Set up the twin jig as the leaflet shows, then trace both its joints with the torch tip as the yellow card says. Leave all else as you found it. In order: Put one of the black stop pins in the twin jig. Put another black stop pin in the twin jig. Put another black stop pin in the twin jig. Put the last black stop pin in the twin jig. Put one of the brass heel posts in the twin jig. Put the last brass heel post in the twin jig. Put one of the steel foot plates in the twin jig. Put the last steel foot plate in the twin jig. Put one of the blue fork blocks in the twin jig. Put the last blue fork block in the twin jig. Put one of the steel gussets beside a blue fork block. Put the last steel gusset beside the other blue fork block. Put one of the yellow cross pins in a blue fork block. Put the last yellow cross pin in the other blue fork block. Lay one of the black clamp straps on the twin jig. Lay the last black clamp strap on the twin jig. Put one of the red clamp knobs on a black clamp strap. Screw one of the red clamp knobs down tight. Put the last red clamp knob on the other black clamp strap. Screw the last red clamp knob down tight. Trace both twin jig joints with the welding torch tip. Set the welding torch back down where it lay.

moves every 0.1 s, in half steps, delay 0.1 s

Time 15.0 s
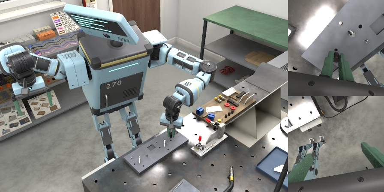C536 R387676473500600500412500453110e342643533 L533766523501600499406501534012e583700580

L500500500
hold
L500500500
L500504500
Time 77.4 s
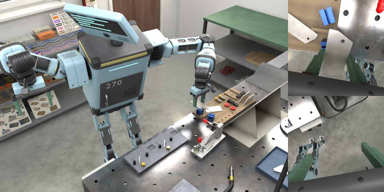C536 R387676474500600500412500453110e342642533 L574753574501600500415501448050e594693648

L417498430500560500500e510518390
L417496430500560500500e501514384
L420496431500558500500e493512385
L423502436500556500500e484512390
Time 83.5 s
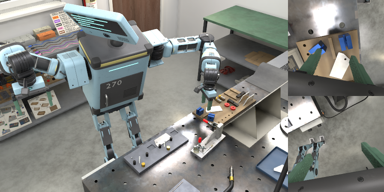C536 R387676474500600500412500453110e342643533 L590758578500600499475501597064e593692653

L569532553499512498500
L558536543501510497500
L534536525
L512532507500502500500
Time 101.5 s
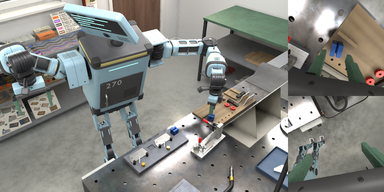C536 R387676474500600500412500453110e342642533 L595760566500600499543501590044e596694642

hold
hold
hold
L500514500e501496497
L500530500
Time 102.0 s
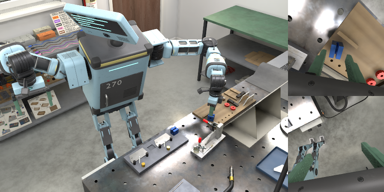C536 R387676474500600500412500453110e342642533 L595761566500600499542501591044e596694642

L500536500
L498536501
L500524500
L500514500
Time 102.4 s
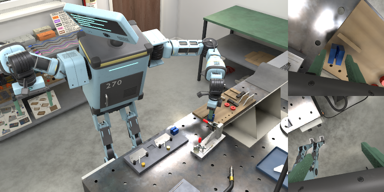C536 R387676473500600500412500453110e342642533 L595768566500600499543500591044e596695641

hold
hold
L500500500500502500460
L500500500500502500460
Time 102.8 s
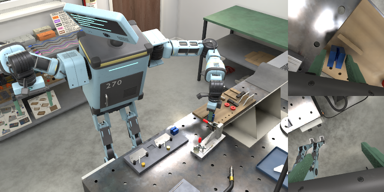C536 R387676474500600500412500453110e342642533 L595770566500600499543500591044e596696641

L500500500500500500465
hold
L500496500
L500480500
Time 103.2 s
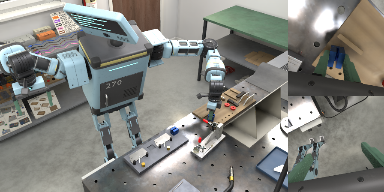C536 R387676473500600500412500453110e342642533 L595770566500600499543500590030e596696641

L496462498
L488446493500496500500
L479436487500492500500
L461428478501486502500
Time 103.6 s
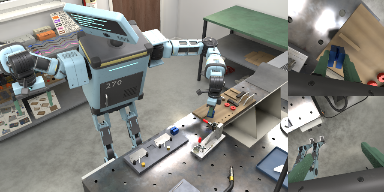C536 R387676474500600500412500453110e342642533 L593761565500600499541501591030e596694641

L446426466502480503500
L432436459503476505500e507484450
L423452453502472506500e506486441
L416474450502472506500e502494427
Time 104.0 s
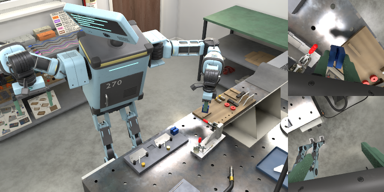C536 R387676473500600500412500453110e342642533 L581746557498600500526501597030e597691634

L412494448503472505500e498502417
L411506446503468505500e494506415
L409512447502464506500e489508418
L411514446503464505500e483510413
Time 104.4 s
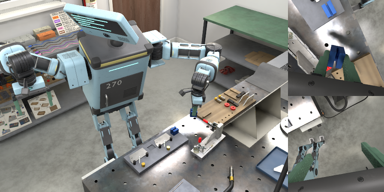C536 R387676473500600500412500453110e342642533 L562745545494600501503499600030e597691617

L411516446504466507500e478512414
L409518447504468507500e472514415
L412514448503468505500e466512417
L412514448503468505500e462512417
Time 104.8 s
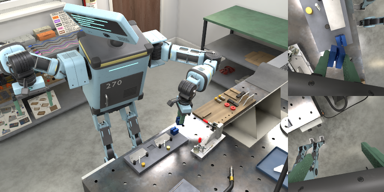C536 R387676473500600500412500453110e342642533 L542749533489599502477496597030e592694598

L411516446505468504500e455514419
L411514446505468504500e450514422
L411514446505468504500e445514426
L413522450506468506500e444518431
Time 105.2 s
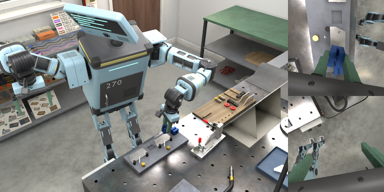C536 R387676473500600500412500453110e342642533 L523752521485599503454491589030e582696579

L419524451505470504500e443518440
L439540464504478502500e452526457
L463548477501486502500e468528478
L483548489e484526491
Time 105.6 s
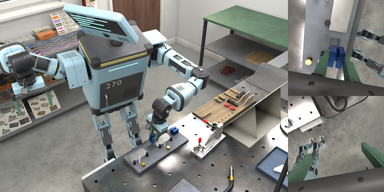C536 R387676473500600500412500453110e342642533 L507760511482598504438486578030e570701566

L496538498e494520499
L500522500e499512503
Le501502502
hold
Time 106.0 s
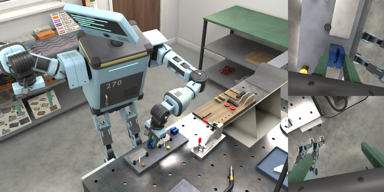C536 R387676474500600500412500453110e342643533 L506766510482598503437486577030e568705565

hold
L500504500
L501512502
L501514502
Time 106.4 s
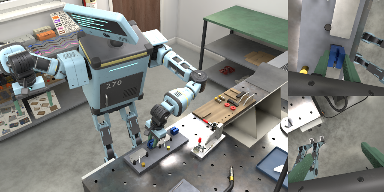C536 R387676473500600500412500453110e342643533 L506767510482598503437486577030e568705565

L500510500
L503506501
L506504501499500498500
L504502499497500488500
